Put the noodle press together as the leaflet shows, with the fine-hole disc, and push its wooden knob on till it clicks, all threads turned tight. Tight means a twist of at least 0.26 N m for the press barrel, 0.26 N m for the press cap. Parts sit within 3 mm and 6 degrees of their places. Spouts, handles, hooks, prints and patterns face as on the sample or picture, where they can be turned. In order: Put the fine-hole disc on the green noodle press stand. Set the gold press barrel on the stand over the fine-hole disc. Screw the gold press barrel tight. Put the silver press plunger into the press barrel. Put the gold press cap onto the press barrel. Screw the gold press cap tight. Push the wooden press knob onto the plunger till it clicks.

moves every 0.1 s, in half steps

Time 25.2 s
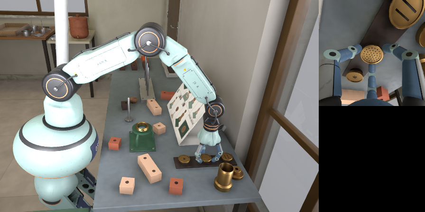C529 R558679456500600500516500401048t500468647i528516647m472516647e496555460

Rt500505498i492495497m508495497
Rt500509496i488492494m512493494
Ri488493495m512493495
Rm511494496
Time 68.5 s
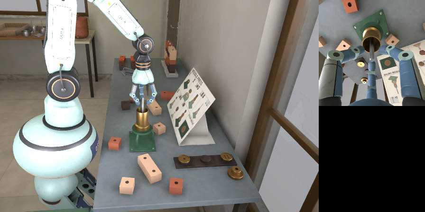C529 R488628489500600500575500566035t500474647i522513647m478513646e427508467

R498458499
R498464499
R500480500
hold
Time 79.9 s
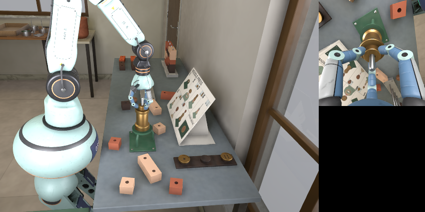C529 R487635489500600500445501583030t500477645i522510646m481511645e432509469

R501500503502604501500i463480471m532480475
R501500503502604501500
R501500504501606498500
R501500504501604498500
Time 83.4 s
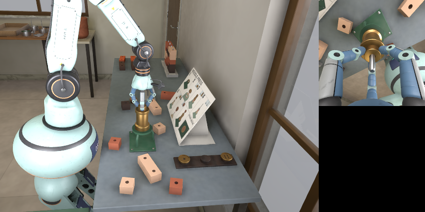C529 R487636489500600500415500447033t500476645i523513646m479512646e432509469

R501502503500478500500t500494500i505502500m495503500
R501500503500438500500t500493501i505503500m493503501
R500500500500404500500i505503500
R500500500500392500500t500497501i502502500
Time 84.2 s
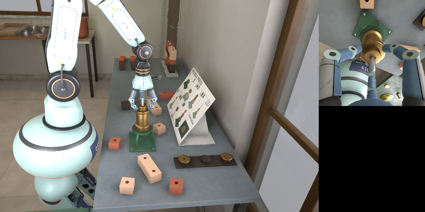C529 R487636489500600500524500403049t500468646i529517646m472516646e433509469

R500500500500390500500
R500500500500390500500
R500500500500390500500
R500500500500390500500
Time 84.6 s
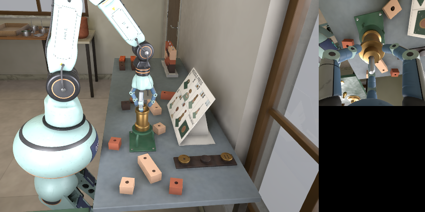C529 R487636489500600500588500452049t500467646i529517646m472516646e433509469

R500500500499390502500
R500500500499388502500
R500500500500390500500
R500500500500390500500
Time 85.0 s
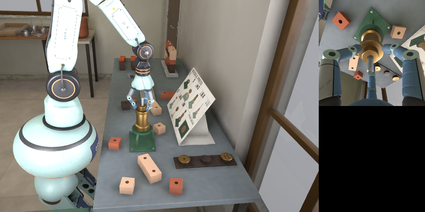C529 R487636489500600500594500533050t500467646i529517646m472516646e432509469

R500500500499392502500
R500500500499390502500
R500500500500390500500
R500500500500390500500
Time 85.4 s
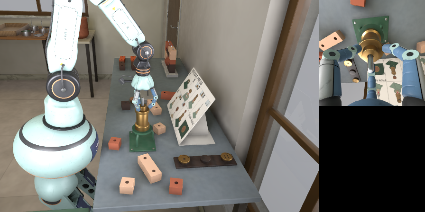C529 R487636489500600500540500592050t500467646i529517646m472516646e433509469

R500500500500390500500
R500500500500390500500
R500500500500390500500
R500500500500390500500
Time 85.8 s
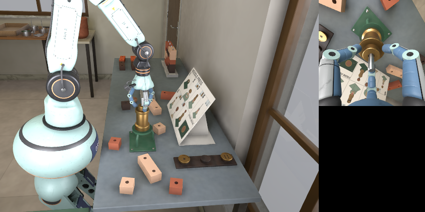C529 R487636489500600500459500591050t500467646i529517646m472516646e433509469

R500500500498390499500
R500500500498392499500
R500500500499390502500
R500500500499390502500
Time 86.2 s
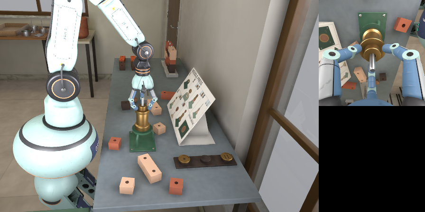C529 R487636489500600500405500531050t500467646i529517646m472516646e433509469

R500500500500408500500
R500500500500450500500
R500500500500486500500
hold
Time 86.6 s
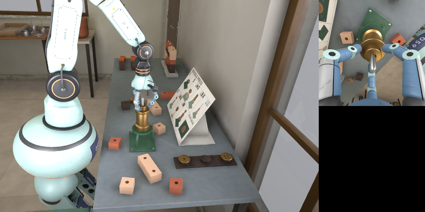C529 R487636489500600500401500488050t500467646i529517646m472516646e433509469

hold
Rt500509500i493496500m508496500
R500500500500502500500t500511500i490494500m510495500
R500500500500504500500t500511500i490494500m510495500
R500500500500512500500t500501499i497498499m503498499
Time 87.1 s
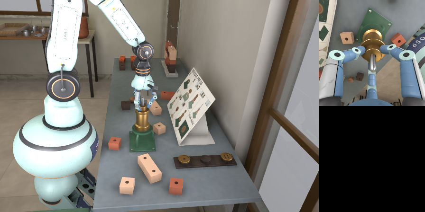C529 R487636489500600500400500490034t500476647i524514647m479512647e433509469

R500500500500546500500t500510494i483490491m514492492
R500502500500580500500t500522487i470483480m527484481
R500500500501600498500i470485481
R500498500501606498500t500523487i468484479m528483480
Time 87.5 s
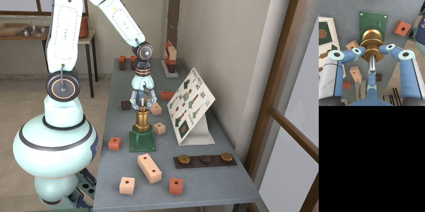C529 R488636489500600500409500541031t500477645i523512646m481511645e433509469

R499498502500608500500t500526485i465482475m531482477
R499498502500608500500t500527484i464482474m532481475
R499498502500610500500
R499498502501610498500
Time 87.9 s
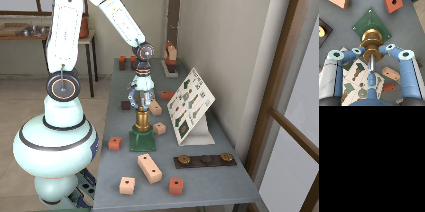C529 R488637489500600500467500595030t500477645i522511645m481510645e433509469

R499498504501608498500
R499498504500608500500
R499498504502608501500
R499498504501610498500
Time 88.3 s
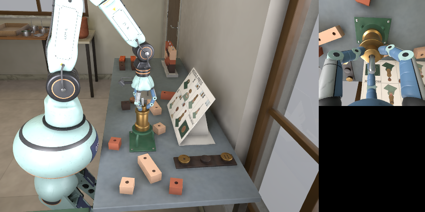C529 R488637489500600500546500589030t500476645i521511645m480509645e433509469

R499498504501610498500
R501498504501608498500
R501498504501608498500t500528484i467481476m535484475
R501498504501608498500
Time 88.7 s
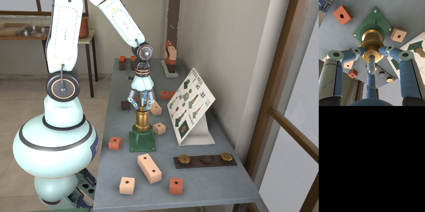C529 R487637489500600499596500527030t500477645i520512645m479509645e433509469

R502498505503608499500
R502498505503610499500
R502498505501608498500
R502498505501606498500
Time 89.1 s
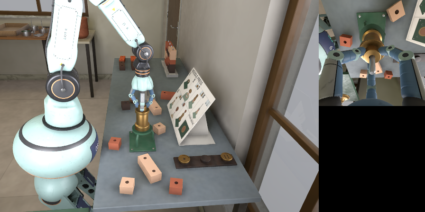C529 R487637489500600500586500448030t500477644i520512645m479510645e433509469

R502498505501592498500
R502496505501576498500
R503496503500568500500t500526485i468479475m535483474
R503498503500566500500
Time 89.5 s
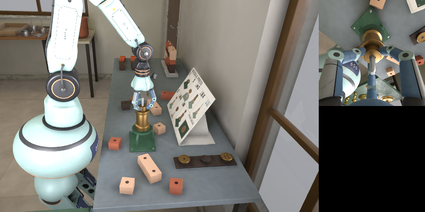C529 R487637489499600500539500408030t500478644i521513645m480511645e433509469

R503498503501566498500
R505498504501566498500
R505498504501566498500
R506496502501564498500i464482475m531478475
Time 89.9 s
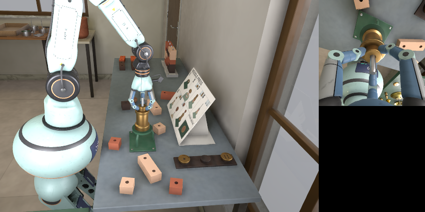C529 R487637489500600500491500400030t500478644i524509645m483514644e433509469

R506496502501548498500i462484474
R506498502500532500500
R504498501500524500500t500525486i461486474m529474475
R504496501501524498500i461488474
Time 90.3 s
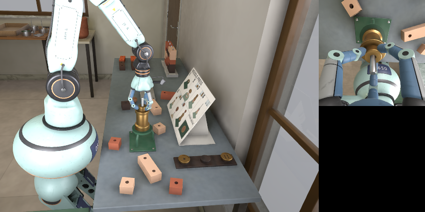C529 R487637489500600500464500407030t500478644i525507645m484516644e433509470

R504496501501524498500i460490474m528472474
R500500500500492500500m527470474
Ri459493475m526469474
hold
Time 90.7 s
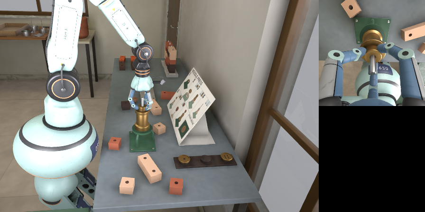C529 R487637489500600500463500407030t500478644i524507645m483516644e433509469

Ri460492475m528469473
hold
R500500500500504500500i459493475m527468473
R502498501500510500500
R504496501500512500500i459495475m527467472
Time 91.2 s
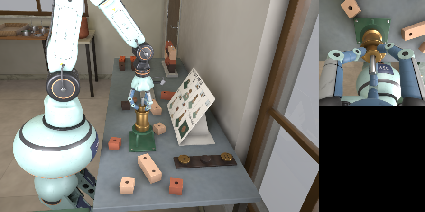C529 R487637489500600500460500408030t500478644i524507645m483516644e433509469

hold
Ri458496475m526466473
hold
Rt501525487i458497475m525466473
Rt500514493i473496487m520480486
R502496501500502500500t500501499i497500499m503499499
R502496501500498500500t500498500i502501500m500502500
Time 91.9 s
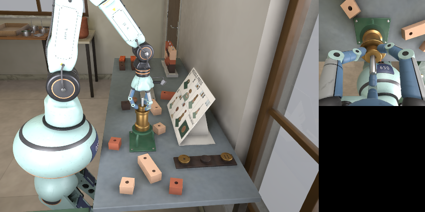C529 R487637489499600500460500408032t500478644i524507645m481515645e433509469

Rt500496500i503502500m498502500
R502498501500498500500t500490501i507506500m492504500
Rt500475502i518515501m477510500
R500490500i516514501m476509500
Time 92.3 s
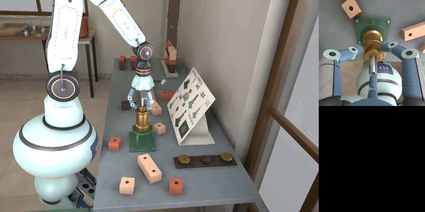C529 R488636489499600500462500408052t500467645i532514646m472520646e433509469

R498468499i512511501m484506501
R498446506499498497500t500494501m494501501
R495428521499492497500
R491436543501478498500
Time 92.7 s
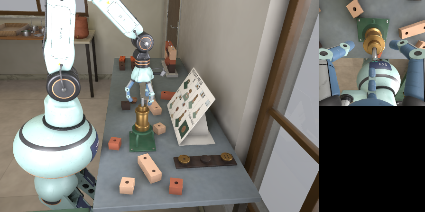C529 R487625491501600500464500407083t500451647i543524647m456526647e424507467

R487472567503462497500t500499500i500501500
R486504582505450491500
R484524581508448484500
R483532577512450479500
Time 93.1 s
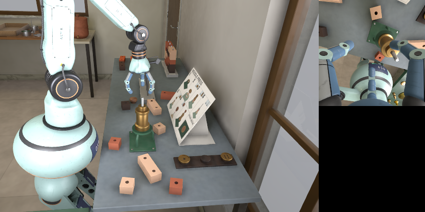C529 R484624507508600504497504400084t500450647i543525647m457525647e423507466

R482532574515452476500
R484532575512452477500
R485536579508448484500
R483538585502446488500
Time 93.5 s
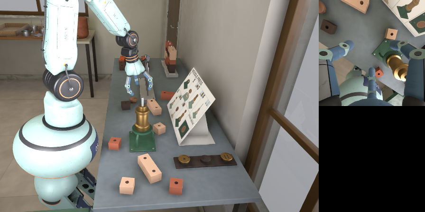C529 R481631524519597516534509407084t500450647i543525647m457525647e427508470

R484536588499446491500
R484538588496444492500
R484538588496444492500
R482538587496446492500
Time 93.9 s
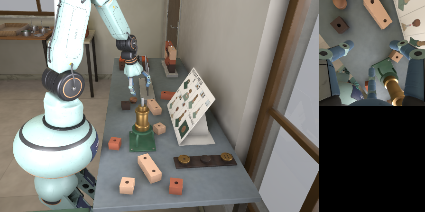C529 R478638543518596521569502428084t500450647i543525647m457525647e437511483

R483538585497446490500
R485538586496446492500
R485536586491446495500
R485536584486448497500
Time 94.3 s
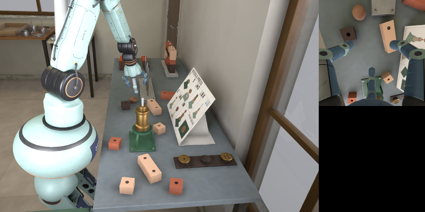C529 R474646562515596523592495461084t500450647i543525647m457525647e443518498

R488534583480450502500
R490534577477452505500
R489538574476452507500
R488544564478454507500
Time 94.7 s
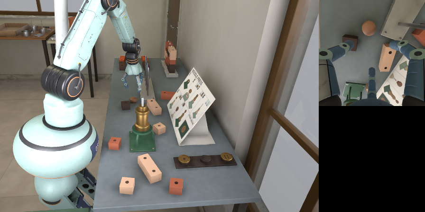C529 R471654579506599510600495499084t500450647i543525647m457525647e447529516

R491552550483456507500
R494554534487460506500
R498544518493472502500
R500528506498482499500
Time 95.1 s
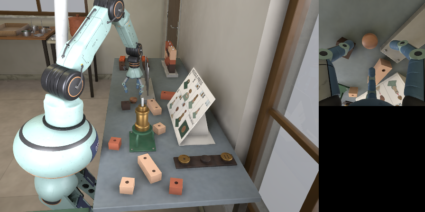C529 R470665587500600500596500528084t500450647i543525647m457525647e450541528

R500512500
R500502500502498501500
R500500500
hold
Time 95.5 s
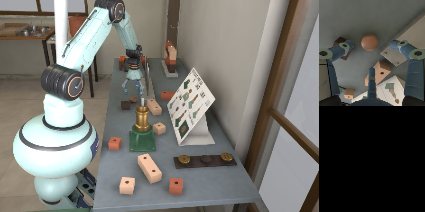C529 R469667587500600500595500531084t500450647i543525647m457525647e450542529

R498506499t500511500i491495500m509495500
R494520500t500512500i490494500m510494500
R489536500t500512500i490494500m510494500
R489548500t500512500i490494500m511494500
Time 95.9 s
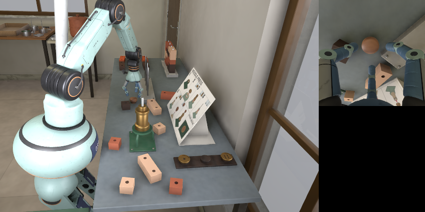C529 R468671587500600500595500531063t500461647i535520647m465520647e450544531

R494548500t500512500i490494500m511494500
R498540499t500511500i490494500m510494500
R500526500t500508498i490494497m510494497
Rt500518492i477487489m523486488
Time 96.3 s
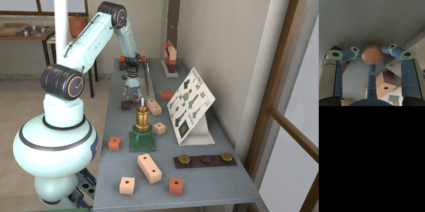C529 R467679587500600500595500531042t500472647i526515647m474515647e451549534

Rt500528485i465480477m536480476
Rt500531483i462479474m538479473
Ri462479473m538479472
hold
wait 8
